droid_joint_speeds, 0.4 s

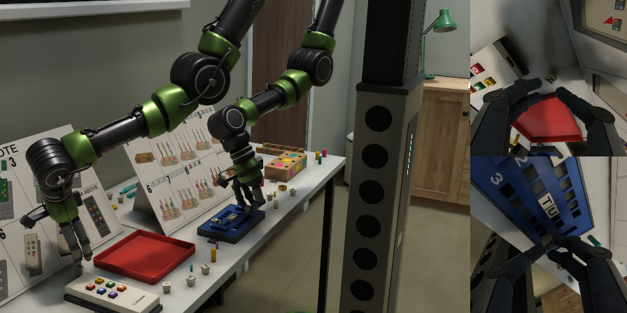R joints -74 19 60 29 -89 102, 174 199 55, 8 -35 -93, 89 -40 22, 6, tips 0 -13 145, 12 15 146, -12 5 145. L joints 58 29 44 33 -84 90, 378 609 51, -22 -12 -97, 85 -51 -13, 18, tips 0 18 146, 12 -18 147, -12 -17 147. Torso joints 762. Base. Camera -381 1338 604, 44 -84 -31, -88 -47 1

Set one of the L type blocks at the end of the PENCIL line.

[-0.01, 0.00, -0.01, 0.00, 0.01, 0.00, 1.00, 0.000, 0.000, 0.000, 0.000, 0.000, 0.000, 0.000, 0.000, 0.000, 0.00, -0.01, 0.00, -0.01, 0.04, 0.01, 0.86, 0.000, 0.000, 0.000, 0.000, 0.000, 0.000, 0.000, 0.000, 0.000, 0.000, 0.000, 0.000, 0.000]
